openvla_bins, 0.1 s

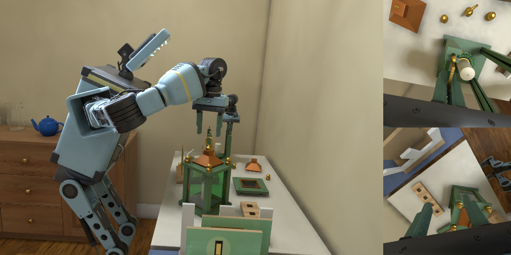R 58 14 943, -5 97 23, -92 -13 37, 56. L 232 35 1733, -5 97 23, -100 -6 2, 4. Base. Camera 622, 5 -97 -24

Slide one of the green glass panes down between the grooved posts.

128 128 128 128 128 128 130 128 133 129 128 128 128 0 128 128 128
